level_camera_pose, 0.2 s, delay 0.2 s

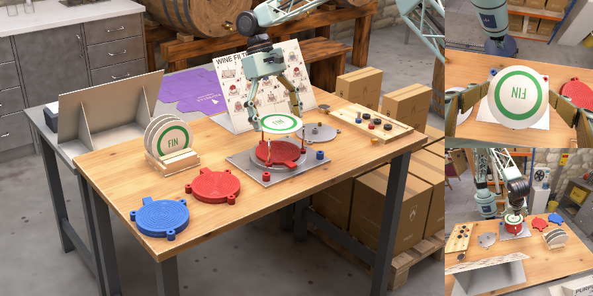R 172 769 1557, 24 90 -36, -83 0 -56, 158. Camera 899, -1 48 88, 100 2 0
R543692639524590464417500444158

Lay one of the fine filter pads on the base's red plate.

R543705639525590464417500444152
